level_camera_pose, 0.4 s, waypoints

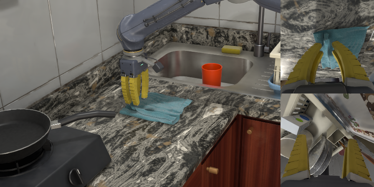R 684 442 1496, 0 100 0, 99 0 11, 110. L -47 617 1264, 0 100 0, 49 0 87, 29. Camera 1575, -2 43 90, 100 6 0
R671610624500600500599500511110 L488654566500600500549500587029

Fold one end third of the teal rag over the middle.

L484662567500600500549500587028
